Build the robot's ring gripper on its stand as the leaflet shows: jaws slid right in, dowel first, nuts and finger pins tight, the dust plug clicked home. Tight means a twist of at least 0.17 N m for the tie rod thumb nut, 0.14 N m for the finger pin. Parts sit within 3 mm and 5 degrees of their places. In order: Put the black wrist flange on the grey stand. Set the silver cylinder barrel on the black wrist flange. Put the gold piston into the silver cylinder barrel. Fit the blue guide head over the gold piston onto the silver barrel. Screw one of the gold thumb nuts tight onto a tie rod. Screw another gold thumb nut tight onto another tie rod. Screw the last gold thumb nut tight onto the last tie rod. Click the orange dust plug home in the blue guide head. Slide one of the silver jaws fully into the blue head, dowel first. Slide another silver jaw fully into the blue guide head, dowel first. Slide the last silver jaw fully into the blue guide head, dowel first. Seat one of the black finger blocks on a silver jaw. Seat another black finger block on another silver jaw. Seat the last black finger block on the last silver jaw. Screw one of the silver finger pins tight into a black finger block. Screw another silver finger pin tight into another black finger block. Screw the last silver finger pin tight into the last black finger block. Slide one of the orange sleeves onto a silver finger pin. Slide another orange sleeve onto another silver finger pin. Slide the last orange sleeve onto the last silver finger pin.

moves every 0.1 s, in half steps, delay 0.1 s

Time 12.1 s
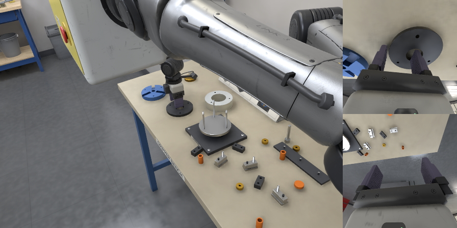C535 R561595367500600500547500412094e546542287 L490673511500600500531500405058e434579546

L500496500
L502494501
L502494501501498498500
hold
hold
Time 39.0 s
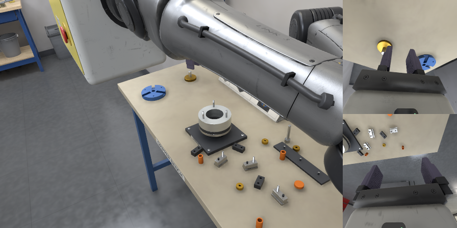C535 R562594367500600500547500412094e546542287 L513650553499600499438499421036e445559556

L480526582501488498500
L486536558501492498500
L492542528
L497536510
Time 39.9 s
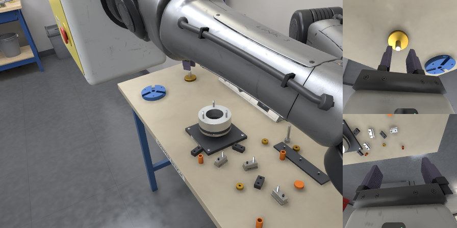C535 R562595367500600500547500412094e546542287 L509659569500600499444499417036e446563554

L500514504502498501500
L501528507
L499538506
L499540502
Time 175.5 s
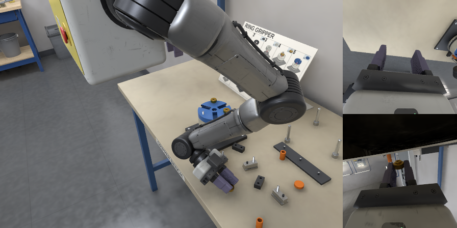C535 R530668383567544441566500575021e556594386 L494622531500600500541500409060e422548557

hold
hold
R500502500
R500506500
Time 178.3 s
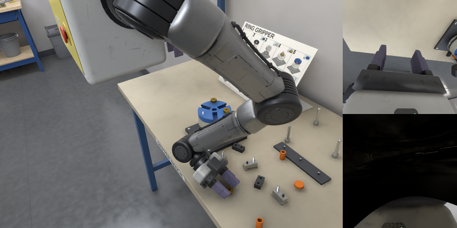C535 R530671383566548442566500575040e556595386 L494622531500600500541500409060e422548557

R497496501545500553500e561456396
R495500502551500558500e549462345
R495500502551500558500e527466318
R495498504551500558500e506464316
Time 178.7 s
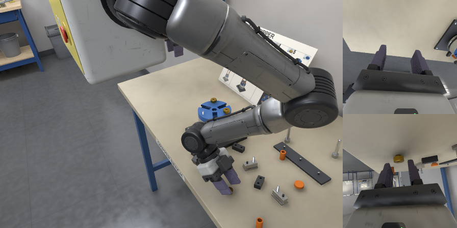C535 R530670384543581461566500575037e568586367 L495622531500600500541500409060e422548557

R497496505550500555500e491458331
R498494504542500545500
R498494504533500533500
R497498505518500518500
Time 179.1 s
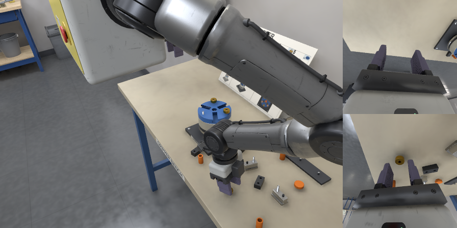C535 R529669384508599492566501575037e568578335 L495622531500600500541500409060e422548557

R499500502507500508500
hold
hold
R500516500
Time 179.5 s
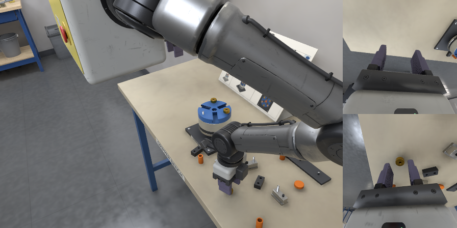C535 R529668385500600500566500575037e568575330 L494622531500600500541500409060e422548557

R499530502
R496534503
R499528502
R500518500501500498500
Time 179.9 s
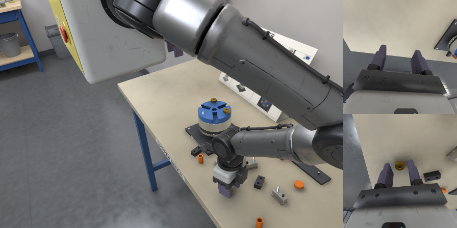C535 R528673385500600500566500575037e567578332 L494622531500600500541500409060e422548557

hold
hold
R501498498500500500462
hold
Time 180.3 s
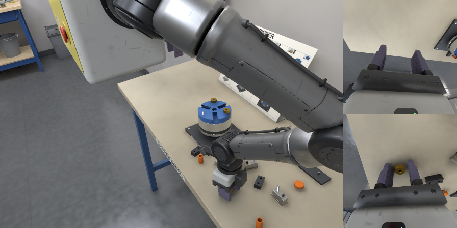C535 R528675385500600500566500575037e566579332 L494622531500600500541500409060e422548557

R500500500
hold
hold
hold
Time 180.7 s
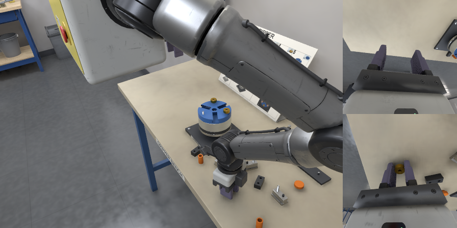C535 R528675385500600500566500575022e566579332 L494622531500600500541500409060e422548557

hold
hold
R499480502
R499460506500496500500
R496450529500484500500
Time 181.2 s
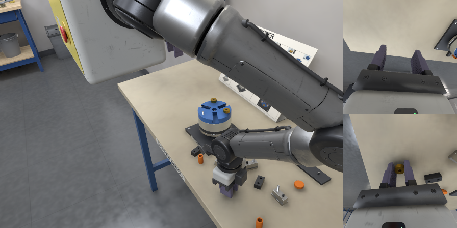C535 R528673385500600500566500575021e566579332 L494622531500600500541500409060e422548557

R492450554498468499500
R484450582500452500500
R482448595500444500500
R481446601500442500500
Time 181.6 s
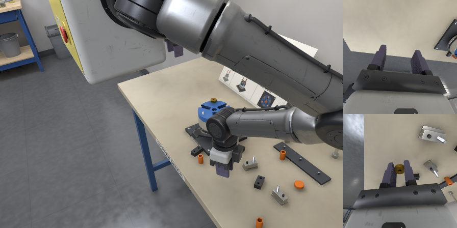C535 R526662398501600500544499590021e571576340 L494622531500600500541500409060e422548557

R481444601500442500500e531476627
R481446601500440500500
R481446601500440500500
R479446600500442500500
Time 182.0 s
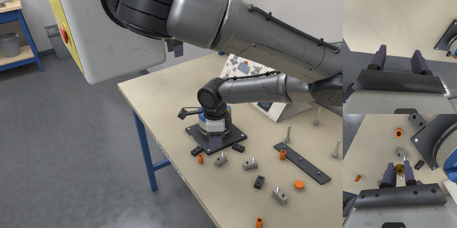C535 R522651419501600501503499600021e577572366 L495622531500600500541500409060e422548557

R479444600500442500500
R483446597500444500500
R484452591500448500500
R485470576500456500500
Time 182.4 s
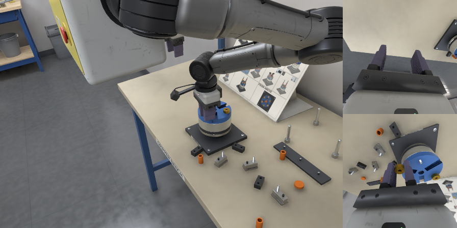C535 R518640439501600501463500593021e578562390 L494622531500600500541500409060e422548557

R487490559500464500500
R494514533502480501500
R498526512502492501500
R500520500
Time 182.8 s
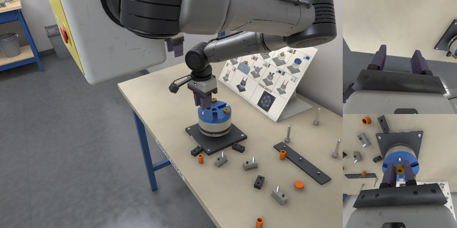C535 R516639449500600501444499583021e574557403 L494622531500600500541500409060e422548557

R500508500500500500500
hold
hold
hold
R500504500
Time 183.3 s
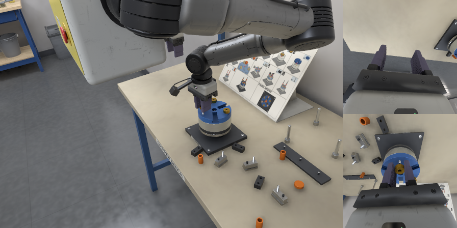C535 R516641449500600501444499583021e574559403 L494622531500600500541500409060e422548557

R500508500
R498510499
R498510499
R500510500497500501500
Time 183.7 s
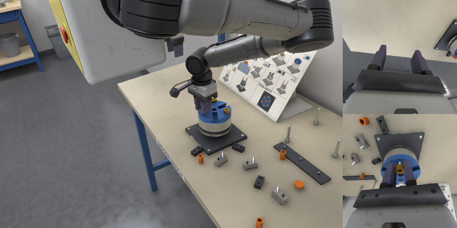C535 R516642449500600501444499583021e573560403 L494622531500600500541500409060e422548557

R500510500
R500510500500500500500
R500510500
hold
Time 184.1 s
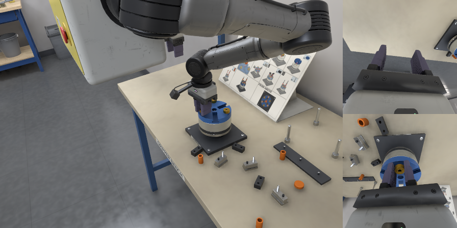C535 R516645449500600500444500583021e573561403 L494622531500600500541500409060e422548557

hold
R500502500500546500500
R500502500500590500500
R500502500500612500500
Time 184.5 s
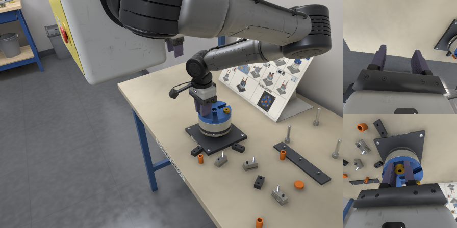C535 R516645449500600500462500592021e573563402 L494622531500600500541500409060e422548557

R500502500500614500500
R500502500500614500500e486550461
R499502502500614500500
R501502503500614500500
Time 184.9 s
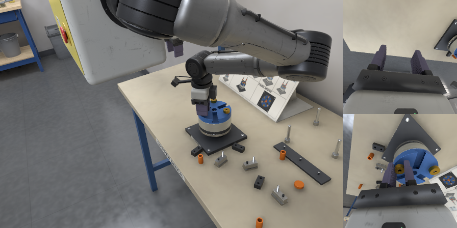C535 R516645449500600500540500592021e571574393 L494622531500600500541500409060e422548557

R501502503502616501500
R501502503502614501500
R501502503500614500500e470548466
R501502503500614500500
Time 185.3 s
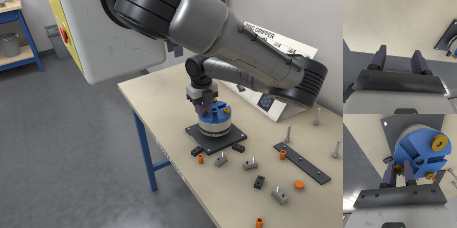C535 R516645449500600500594500534021e566585385 L494622531500600500541500409060e422548557

R501502503502614501500
R503502504502616501500
R503502504500616500500e456548472
R503504504500614500500
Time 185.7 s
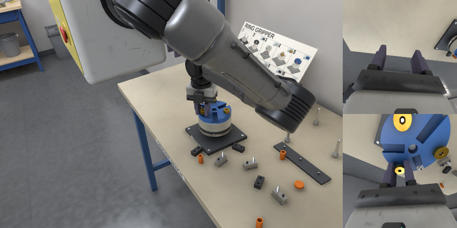C535 R516645449500600500589500455021e558595379 L494622531500600500541500409060e422548557

R503504504500614500500
R504504502500614500500e445544476
R504504502501614498500
R504504502501614498500
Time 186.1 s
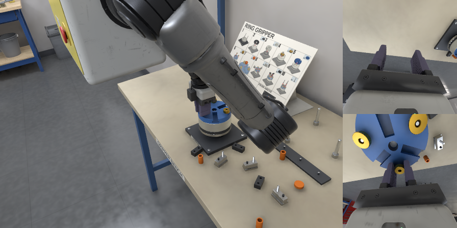C535 R516645449499600500529500404021e547604374 L494622531500600500541500409060e422548557

R504504502501616498500e432538483
R504504502500616500500
R504504500500614500500
R504504500500614500500e423532491
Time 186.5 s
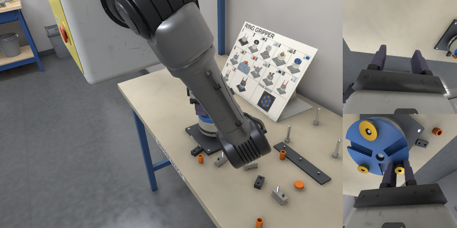C535 R516645449500600500451500413021e533612371 L494622531500600500541500409060e422548557

R503504499500608500510
R503504499500572500500
hold
R503504499500506500500
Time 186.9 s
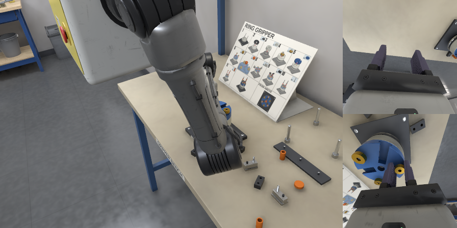C535 R516645449500600500410500457022e519618370 L494622531500600500541500409060e422548557

hold
hold
hold
hold
R500498500500454500500e540488501
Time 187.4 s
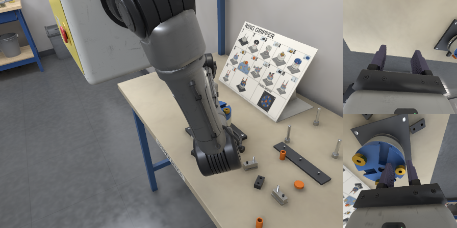C535 R516645449500600500409500458031e518618369 L494622531500600500541500409060e422548557

R500498500500408500500
R504498500499386497500
R500500500500386500500e579466508
R498500499499386502500
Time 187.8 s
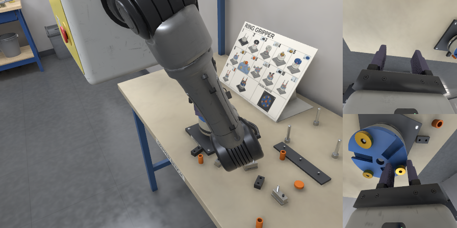C535 R516645449501600500451500413031e529614370 L495622531500600500541500409060e422548557

R501498498499388502500
R500498500500386500500e569458518
R500500500500386500500
R502500501500386500500
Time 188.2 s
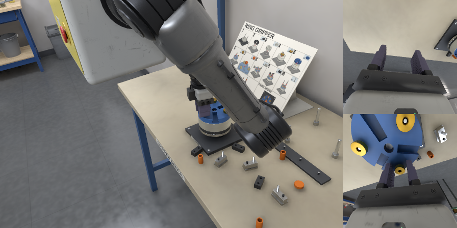C535 R516645449501600500530500405031e544606373 L494622531500600500541500409060e422548557

R500500500499388502500
R498500499499388502500e553450528
R500498500499386502500
R502498501500386500500
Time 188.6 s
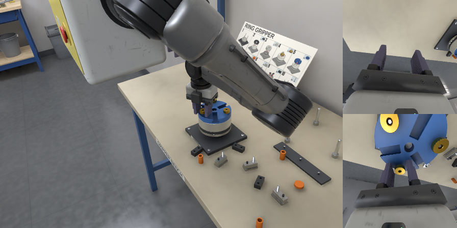C535 R516645449500600500590500456031e556597378 L494622531500600500541500409060e422548557

R500500500500386500500
R498500499500388500500
R500498500499388502500e535446536
R502498501499386502500
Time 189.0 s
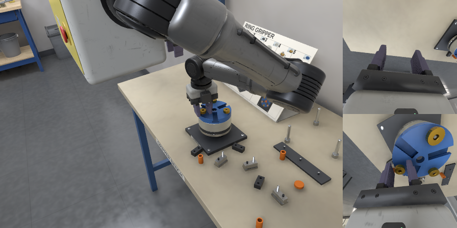C535 R516645449500600500593500536031e564587384 L494622531500600500541500409060e422548557

R502500501500386500500
R499500502500386500500
R498500499500388500500
R500498500500386500500
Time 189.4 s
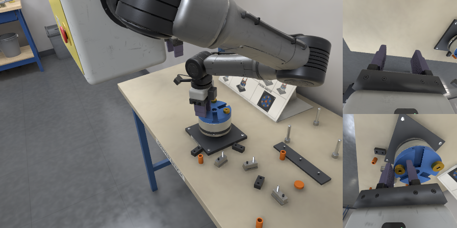C535 R516645449500600500537500593031e570576392 L494622531500600500541500409060e422548557

R500500500500386500500e513444545
R499500502500386500500
R502500501500388500500
R500498500499388502500
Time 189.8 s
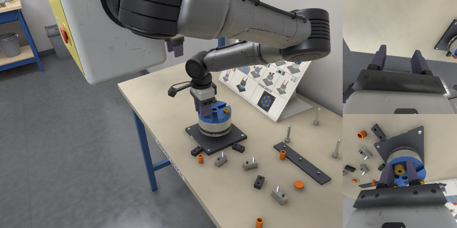C535 R516645449500600500458500591031e572565401 L494622531500600500541500409060e422548557

R500498500500386500500
R500500500500386500500e496460534
R500500500500394500468e496476521
R500500500500432500500
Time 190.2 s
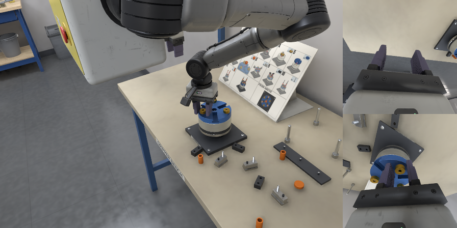C535 R516645449500600500405500532031e572555409 L494622531500600500541500409060e422548557

hold
hold
hold
hold
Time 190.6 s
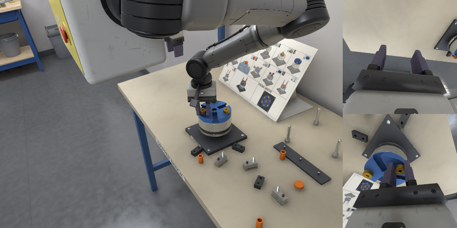C535 R516645449500600500401500512022e572553411 L494622531500600500541500409060e422548557

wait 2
R500500500500544500500
R500500500500588500500
R500500500500608500500
R500500500500610500500
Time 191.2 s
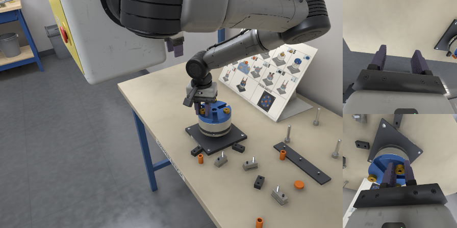C535 R516645449500600500409500541022e572557407 L494622531500600500541500409060e422548557

R500500500500610500500
R500500500500610500500
R500500500499610502500
R500500500500610500500
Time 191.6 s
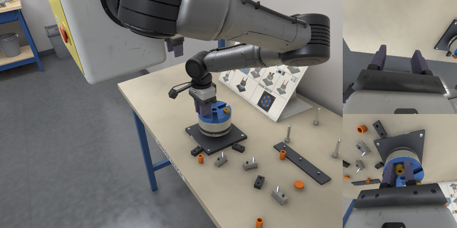C535 R516645449500600500465500594022e572568398 L494622531500600500541500409060e422548557

R500500500500610500500
R500500500500610500500
R500500500500610500500
R500500500500610500500e476546467
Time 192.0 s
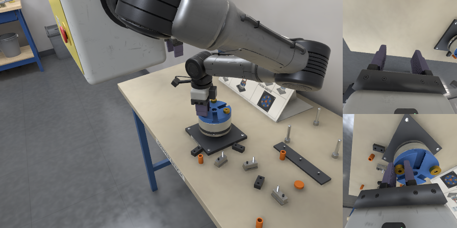C535 R516645449500600500542500591022e568579390 L494622531500600500541500409060e422548557

R500500500500612500500
R500500500500610500500
R500500500500610500500
R500500500500610500500
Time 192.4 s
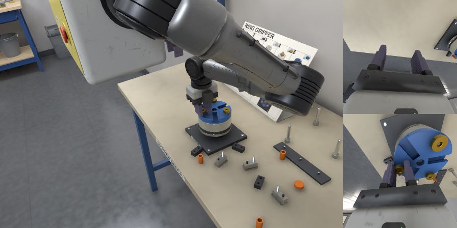C535 R516645449500600500594500533022e562589383 L494622531500600500541500409060e422548557

R500500500500610500500e460544472
R500500500500610500500
R500500500500610500500
R500500500500610500500
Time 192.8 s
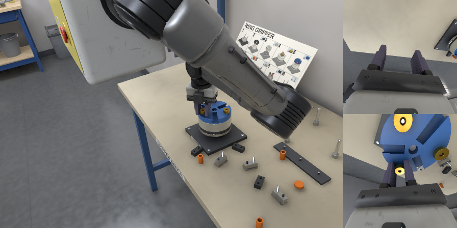C535 R516645449500600500590500456022e554599377 L494622531500600500541500409060e422548557

R500500500500610500500e445540480
R502500501500612500500
R502500501500610500500
R500500500501610498500e433536485
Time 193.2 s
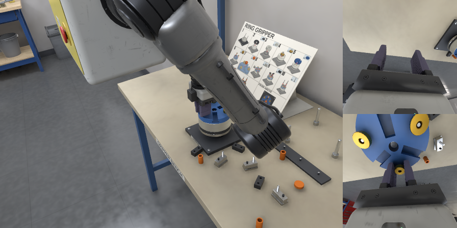C535 R516645449500600500531500405022e542608372 L494622531500600500541500409060e422548557

R500500500501610498500
R500500500500610500500
R500500500500610500500e423528496
R500500500500604500510
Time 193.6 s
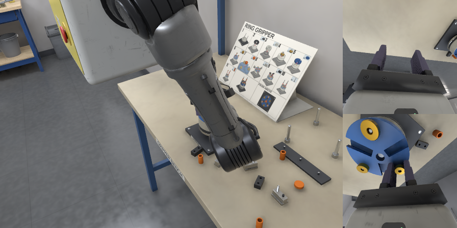C535 R516645449500600500454500411022e527615370 L494622531500600500541500409060e422548557

R500500500500566500509
R500500500500526500500
R500500500500504500500
hold
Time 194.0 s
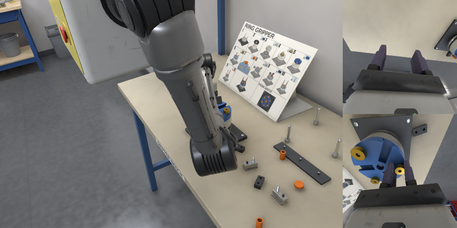C535 R516645449500600500417500445025e516618370 L494622531500600500541500409060e422548557

hold
R500500500
hold
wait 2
R500500500500454500500e539490498
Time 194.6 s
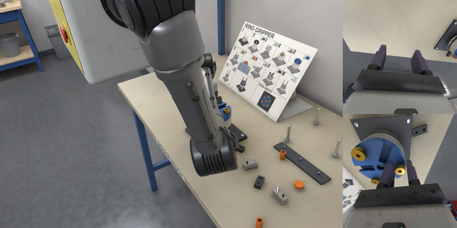C535 R516645449500600500417500444031e516618370 L494622531500600500541500409060e422548557

R500500500500408500500
R504500500500386500500e587470502
R500500500499386502500
R500500500499386502500
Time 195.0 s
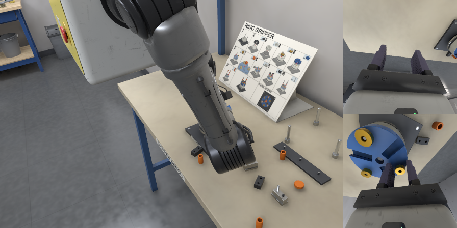C535 R516645449501600500455500410031e528615370 L495622531500600500541500409060e422548557

R500500500500386500500e577462513
R500500500500386500500
R500500500499388502500
R500500500499388502500
